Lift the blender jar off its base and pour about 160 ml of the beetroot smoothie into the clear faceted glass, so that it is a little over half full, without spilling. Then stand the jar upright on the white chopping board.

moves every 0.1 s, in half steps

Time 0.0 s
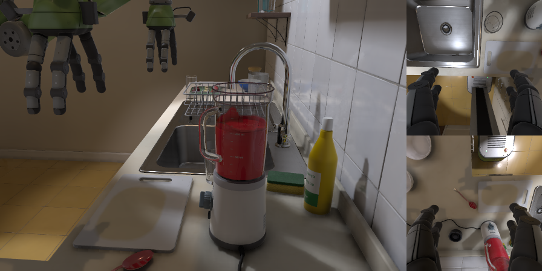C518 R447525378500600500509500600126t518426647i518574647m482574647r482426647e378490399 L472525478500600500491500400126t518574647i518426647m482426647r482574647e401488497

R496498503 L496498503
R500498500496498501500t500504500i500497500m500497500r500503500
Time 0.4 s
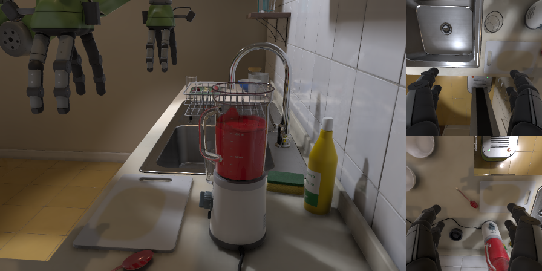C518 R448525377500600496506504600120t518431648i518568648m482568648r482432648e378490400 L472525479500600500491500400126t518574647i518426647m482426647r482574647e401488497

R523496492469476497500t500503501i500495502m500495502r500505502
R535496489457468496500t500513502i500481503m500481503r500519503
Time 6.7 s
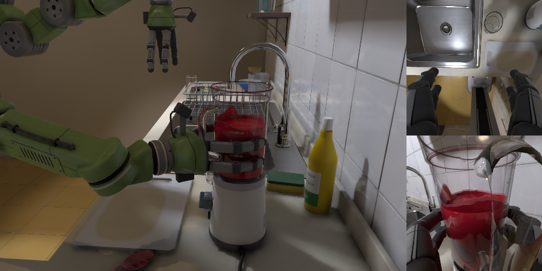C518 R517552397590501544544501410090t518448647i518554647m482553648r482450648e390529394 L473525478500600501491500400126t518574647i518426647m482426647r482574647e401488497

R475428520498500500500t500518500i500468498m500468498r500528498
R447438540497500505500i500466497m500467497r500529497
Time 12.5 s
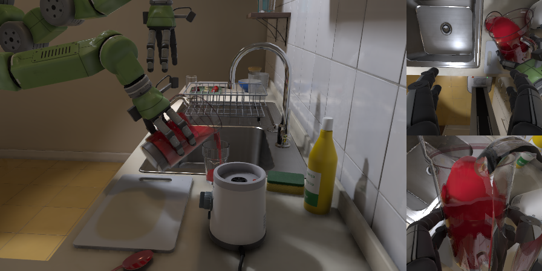C518 R482567440548587514550487414089t518448647i518553647m482552647r482450648e375518421 L472525479500600500491500400126t518574647i518426647m482426647r482574647e401488497

hold
hold
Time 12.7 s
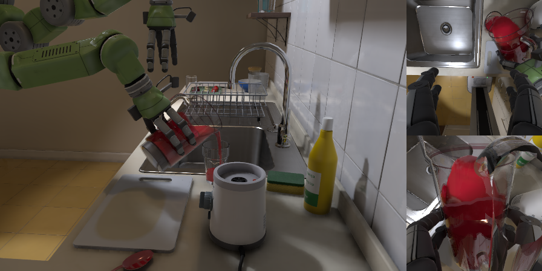C518 R482567440548587514550487414089t518448647i518553647m482552647r482450648e375518421 L472525479500600500491500400126t518574647i518426647m482426647r482574647e401488497

hold
Re508480501
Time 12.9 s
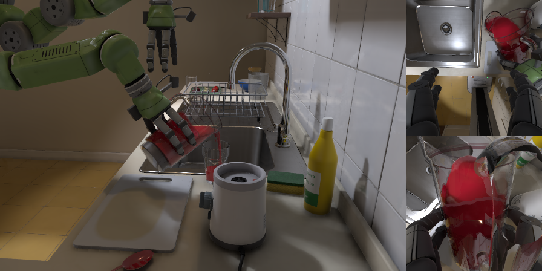C518 R482567440548587514550487414089t518448647i518553647m482552647r482450648e375518421 L472525479500600500491500400126t518574647i518426647m482426647r482574647e401488497

hold
hold
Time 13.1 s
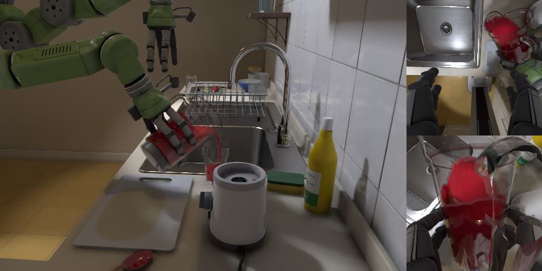C518 R482567440547587514550487414089t518448647i518553647m482552647r482450648e375516421 L472525479500600500491500400126t518574647i518426647m482426647r482574647e401488497

R496492499500500500500
hold
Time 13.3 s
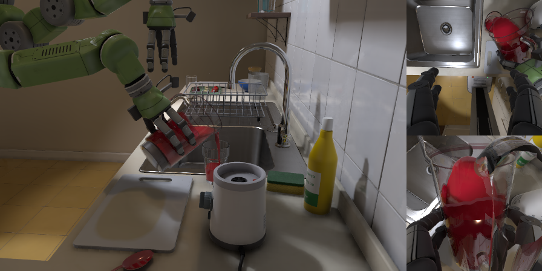C518 R482567440547587514550487414089t518448647i518553647m482552647r482450648e375516421 L472525479500600500491500400126t518574647i518426647m482426647r482574647e401488497

hold
hold
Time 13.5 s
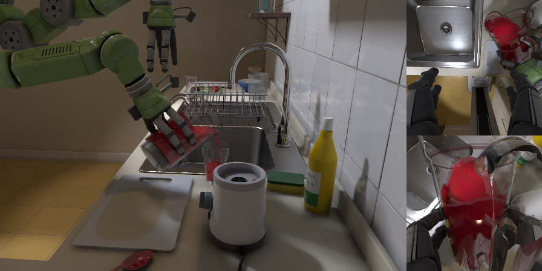C518 R482567440547587514550487414089t518448647i518553647m482552647r482450648e375516421 L472525479500600500491500400126t518574647i518426647m482426647r482574647e401488497

hold
hold
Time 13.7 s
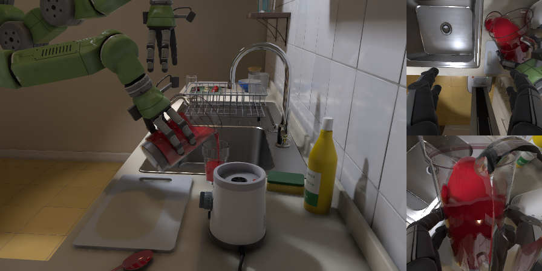C518 R482567440547587514550487414089t518448647i518553647m482552647r482450648e375516421 L472525479500600500491500400126t518574647i518426647m482426647r482574647e401488497

hold
hold
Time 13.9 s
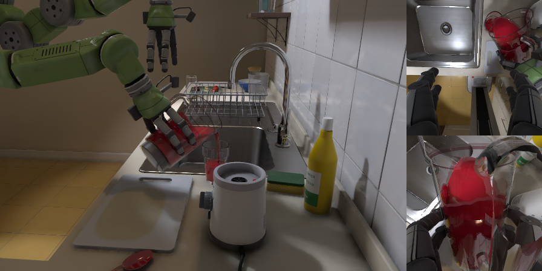C518 R482567440547587514550487414089t518448647i518553647m482552647r482450648e375516421 L472525479500600500491500400126t518574647i518426647m482426647r482574647e401488497

hold
hold
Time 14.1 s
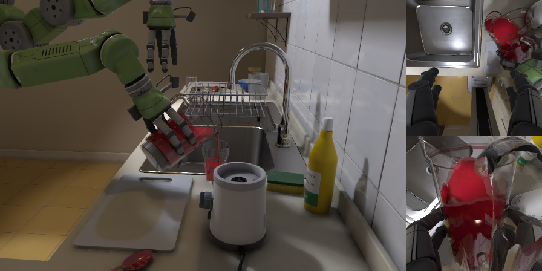C518 R482567440547587514550487414089t518448647i518553647m482552647r482450648e375516421 L472525479500600500491500400126t518574647i518426647m482426647r482574647e401488497

hold
hold
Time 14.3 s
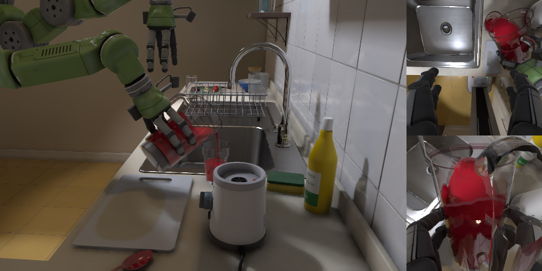C518 R482567440547587514550487414089t518448647i518553647m482552647r482450648e375516421 L472525479500600500491500400126t518574647i518426647m482426647r482574647e401488497

hold
hold
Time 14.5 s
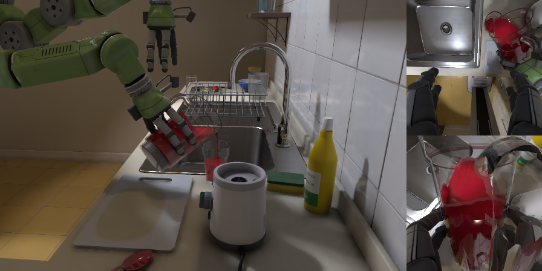C518 R482567440547587514550487414089t518448647i518553647m482552647r482450648e375516421 L472525479500600500491500400126t518574647i518426647m482426647r482574647e401488497

hold
hold
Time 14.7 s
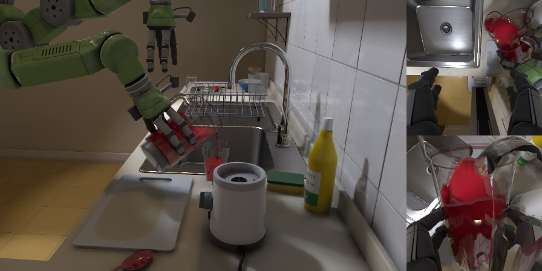C518 R482567440547587514550487414089t518448647i518553647m482552647r482450648e375516421 L472525479500600500491500400126t518574647i518426647m482426647r482574647e401488497

R496492501498500500500
R496490501498500502500
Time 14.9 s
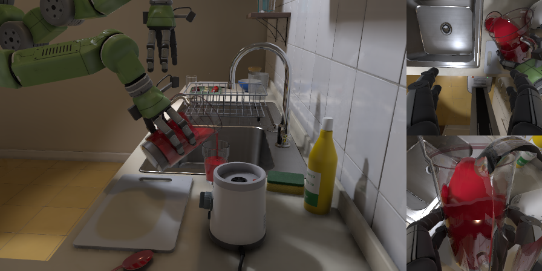C518 R482567440547587514550486414089t518448647i518553647m482552647r482450648e375516421 L472525479500600500491500400126t518574647i518426647m482426647r482574647e401488497

R496490501498500502500
hold
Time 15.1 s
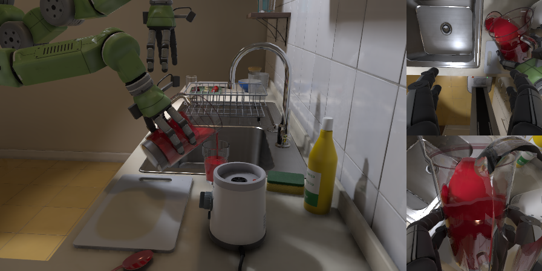C518 R482567440546588513550487414089t518448647i518553647m482552647r482450648e376516421 L472525479500600500491500400126t518574647i518426647m482426647r482574647e401488497

hold
hold
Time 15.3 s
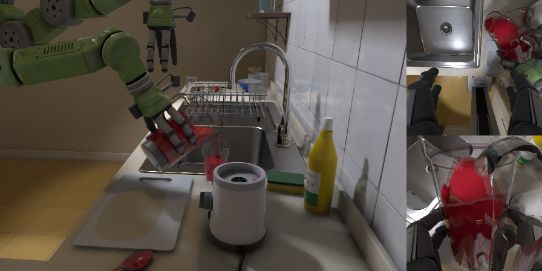C518 R482567440546588513550487414089t518448647i518553647m482552647r482450648e376516421 L472525479500600500491500400126t518574647i518426647m482426647r482574647e401488497

hold
R494492499
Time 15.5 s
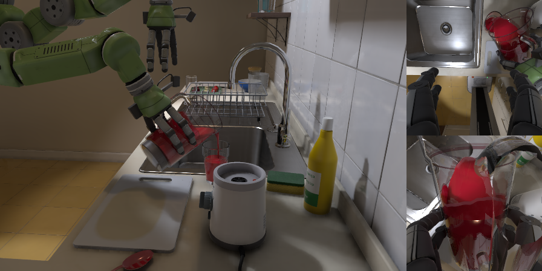C518 R482567440546588513550486414089t518448647i518553647m482552647r482450648e376516421 L472525479500600500491500400126t518574647i518426647m482426647r482574647e401488497

hold
hold
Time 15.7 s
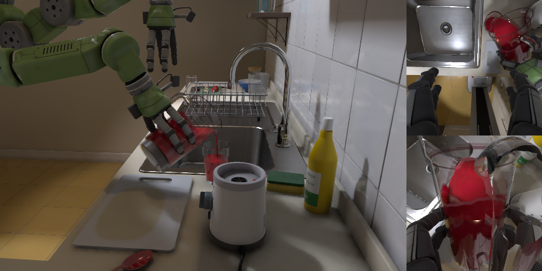C518 R482567440546588513550486414089t518448647i518553647m482552647r482450648e376516421 L472525479500600500491500400126t518574647i518426647m482426647r482574647e401488497

hold
hold
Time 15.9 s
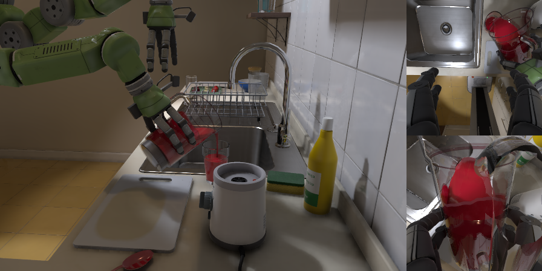C518 R482567440546588513550486414089t518448647i518553647m482552647r482450648e376516421 L472525479500600500491500400126t518574647i518426647m482426647r482574647e401488497

hold
hold
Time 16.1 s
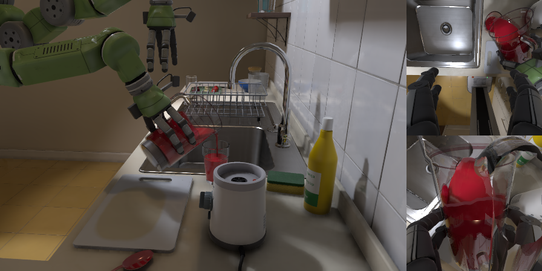C518 R482567440546588513550486414089t518448647i518553647m482552647r482450648e376516421 L472525479500600500491500400126t518574647i518426647m482426647r482574647e401488497

hold
hold
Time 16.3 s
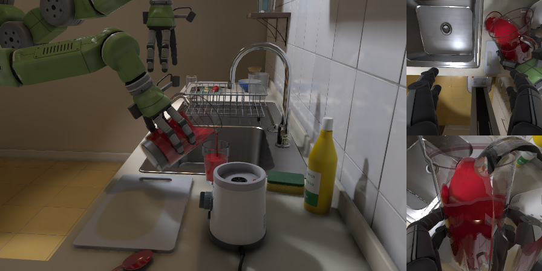C518 R482567440546588513550486414089t518448647i518553647m482552647r482450648e376516421 L472525479500600500491500400126t518574647i518426647m482426647r482574647e401488497

hold
hold
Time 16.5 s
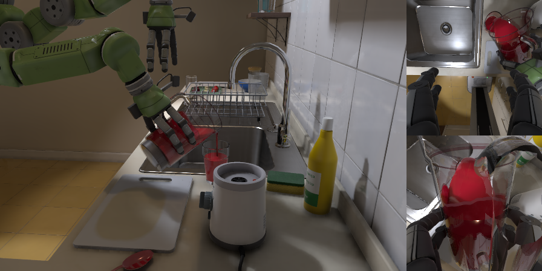C518 R482567440546588513550486414089t518448647i518553647m482552647r482450648e376516421 L472525479500600500491500400126t518574647i518426647m482426647r482574647e401488497

hold
hold
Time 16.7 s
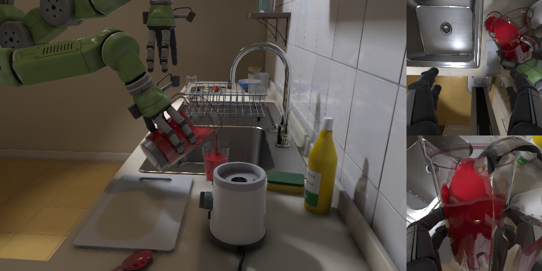C518 R482567440546588513550486414089t518448647i518553647m482552647r482450648e376516421 L472525479500600500491500400126t518574647i518426647m482426647r482574647e401488497

hold
hold
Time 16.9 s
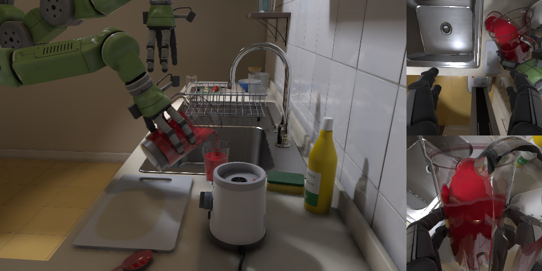C518 R482567440546588513550486414089t518448647i518553647m482552647r482450648e376516421 L472525479500600500491500400126t518574647i518426647m482426647r482574647e401488497

hold
hold
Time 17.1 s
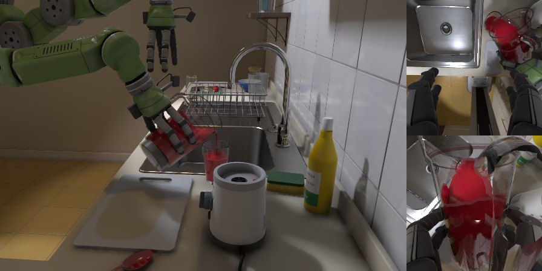C518 R482567440546588513550486414089t518448647i518553647m482552647r482450648e376516421 L472525479500600500491500400126t518574647i518426647m482426647r482574647e401488497

hold
hold
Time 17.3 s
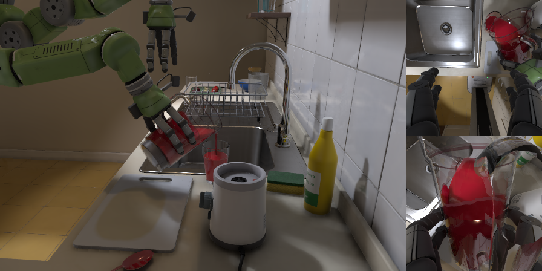C518 R482567440546588513550486414089t518448647i518553647m482552647r482450648e376516421 L472525479500600500491500400126t518574647i518426647m482426647r482574647e401488497

hold
hold
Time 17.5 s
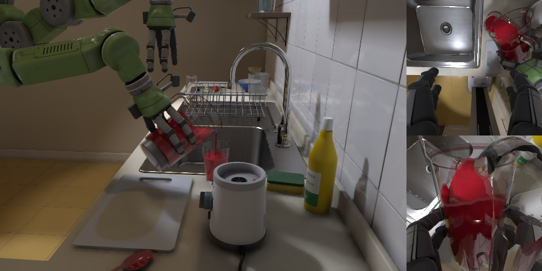C518 R482567440546588513550486414089t518448647i518553647m482552647r482450648e376516421 L472525479500600500491500400126t518574647i518426647m482426647r482574647e401488497

R494498501502500498500
R494504499505500493500
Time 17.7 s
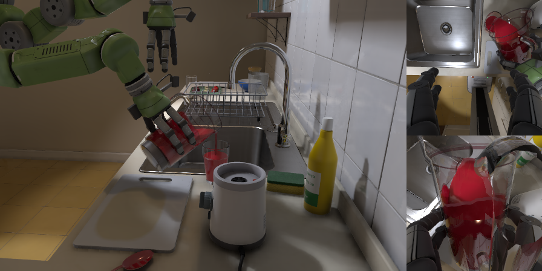C518 R482567440547587514550487414089t518448647i518553647m482552647r482450648e376516421 L472525479500600500491500400126t518574647i518426647m482426647r482574647e401488497

R494512499510500486500
R494516499513500480500
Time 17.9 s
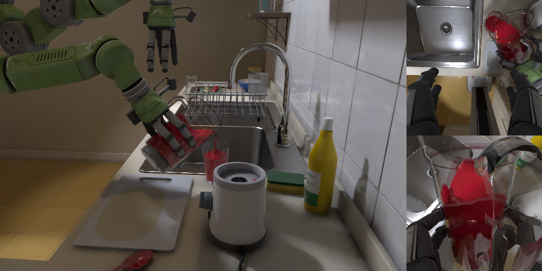C518 R482569440552583518549488414089t518448647i518553647m482552647r482450648e373519420 L472525479500600500491500400126t518574647i518426647m482426647r482574647e401488497

R494518499515500478500
R494514499515500478500
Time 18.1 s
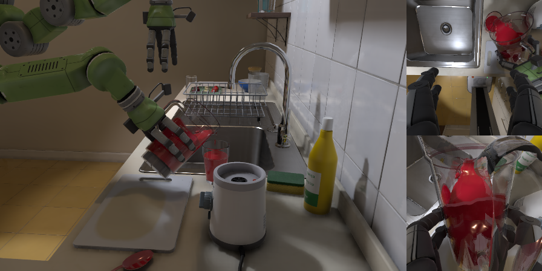C518 R482572440559577522548488413089t518448647i518553647m482552647r482450648e369523419 L472525479500600500491500400126t518574647i518426647m482426647r482574647e401488497

R496508499513500480500
R496504501513500480500
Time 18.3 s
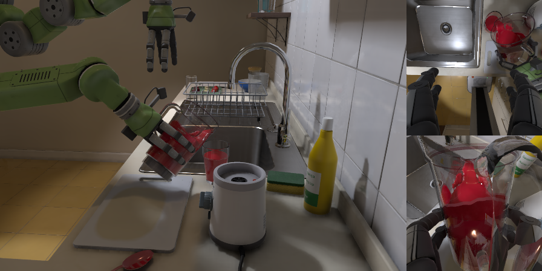C518 R482573440565572526547489413089t518448647i518553647m482552647r482450647e365526418 L472525479500600500491500400126t518574647i518426647m482426647r482574647e401488497

R498502502513500482500
R498502500511500482500
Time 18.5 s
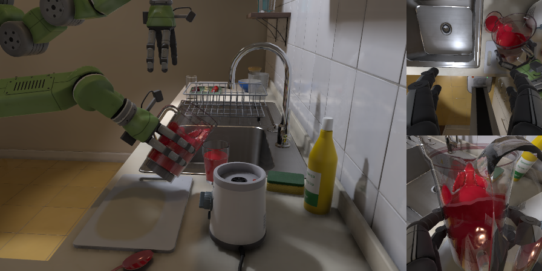C518 R483573440569566529547490412089t518448647i518553647m482552647r482450647e362529417 L472525479500600500491500400126t518574647i518426647m482426647r482574647e401488497

R498498500511500482500
R494498501511500482500
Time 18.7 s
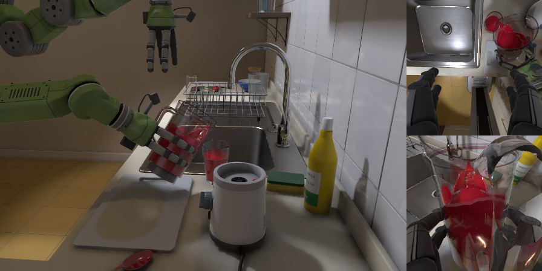C518 R483574441574560532546491412089t518448647i518553647m482552647r482450647e360532416 L472525479500600500491500400126t518574647i518426647m482426647r482574647e401488497

R492496499513500482500
R487496494513500482500
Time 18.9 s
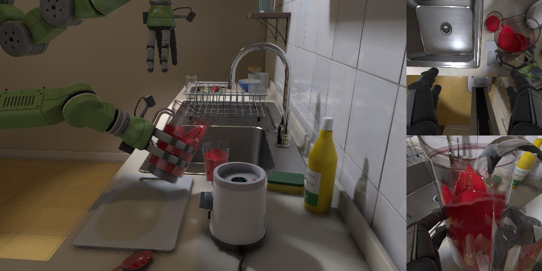C518 R483574440577553535545492411089t518448647i518553647m482552647r482450647e357534416 L472525479500600500491500400126t518574647i518426647m482426647r482574647e401488497

R480490489515500478500
R471490484518500475500
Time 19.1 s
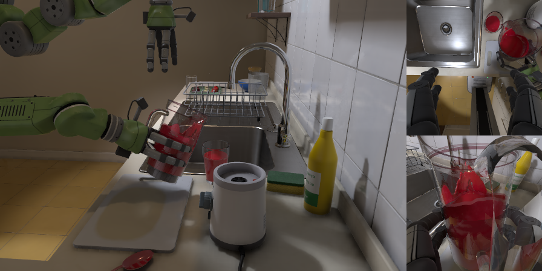C518 R481573439582543538545494411089t518448647i518553647m482552647r482450647e353537415 L472525479500600500491500400126t518574647i518426647m482426647r482574647e401488497

R465494481520500473500
R464500479520500471500
